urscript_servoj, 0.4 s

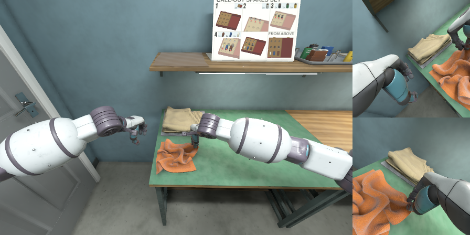R joints 90 44 -78 111 36 -74 67, 733 -105 834, -2 -1 -100, 100 5 -2, 0, tips 21 45 154, 29 66 156, 6 63 155. L joints 81 57 -61 120 41 -66 49, 710 187 909, 10 -3 -99, -97 24 -11, 44, tips 21 -26 153, 30 -90 154, 6 -90 155. Torso joints 435. Base. Head 0 37. Camera 224 0 1403, 80 0 -60, 0 -100 0
servoj([1.5699, 0.7609, -1.3614, 1.9291, 0.6333, -1.2936, 1.1638]) # right
rq_move(255) # right
set_thumb([0.021, 0.045, 0.154]) # right
set_index([0.029, 0.066, 0.156]) # right
set_middle([0.006, 0.063, 0.155]) # right
servoj([1.4084, 0.9891, -1.0720, 2.0982, 0.7085, -1.1507, 0.8502]) # left
rq_move(161) # left
set_thumb([0.021, -0.026, 0.153]) # left
set_index([0.030, -0.090, 0.154]) # left
set_middle([0.006, -0.090, 0.155]) # left
set_torso([0.435])
set_base([0.000, 0.000, 0.0000])
set_head([0.0003, 0.6477])

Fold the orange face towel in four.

servoj([1.5632, 0.8276, -1.3388, 1.9486, 0.6507, -1.2589, 1.1259]) # right
set_thumb([0.024, 0.070, 0.145]) # right
set_index([0.029, 0.047, 0.148]) # right
set_middle([0.006, 0.056, 0.151]) # right
servoj([1.4082, 0.9885, -1.0726, 2.0980, 0.7079, -1.1517, 0.8503]) # left
rq_move(160) # left
set_thumb([0.021, -0.025, 0.154]) # left
set_index([0.030, -0.090, 0.155]) # left
set_base([0.000, 0.000, -0.0004])
